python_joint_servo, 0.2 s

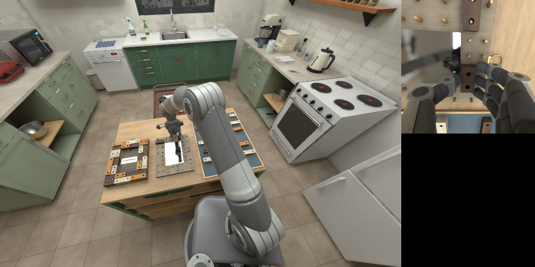R joints -31 48 5 85 -21 53 11, 589 361 56, 4 1 -100, 97 25 4, 24, tips 0 -25 176, 30 23 178, 0 23 178, -30 22 178. Torso joints 831. Base. Camera 16 160 814, 63 3 -78, 4 -100 0
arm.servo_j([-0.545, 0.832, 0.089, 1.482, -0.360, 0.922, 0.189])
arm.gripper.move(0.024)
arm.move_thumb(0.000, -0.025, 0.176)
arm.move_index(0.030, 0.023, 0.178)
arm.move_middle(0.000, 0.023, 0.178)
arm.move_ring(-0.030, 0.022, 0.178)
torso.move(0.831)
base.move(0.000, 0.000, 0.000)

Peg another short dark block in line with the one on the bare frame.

arm.servo_j([-0.544, 0.843, 0.088, 1.484, -0.357, 0.906, 0.194])
arm.gripper.move(0.009)
arm.move_thumb(0.000, -0.017, 0.173)
arm.move_index(0.030, 0.019, 0.177)
arm.move_middle(0.000, 0.019, 0.177)
arm.move_ring(-0.030, 0.018, 0.177)
